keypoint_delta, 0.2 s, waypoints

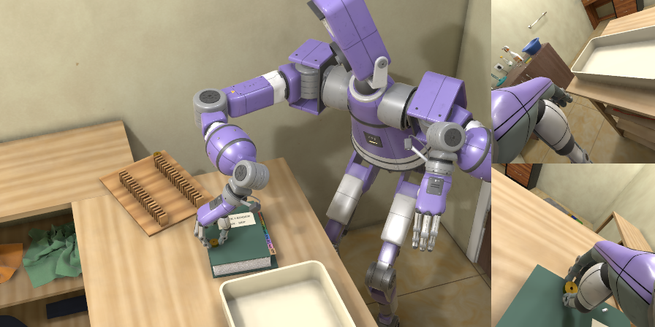R -128 1313 1333, 0 100 -1, -99 0 -13, 16, tips 16 31 124, 25 62 125, 7 62 125, -10 43 56. L 371 1173 1218, 0 100 0, 33 0 94, 96, tips 15 12 123, 21 -106 124, 4 -106 125, -13 -107 122. Base. Camera 1378, -2 62 78, 100 4 0

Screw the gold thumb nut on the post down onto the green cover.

R500500500485500499515500503t500511497i498494498m499493497r500501500 L500500500 B500500500
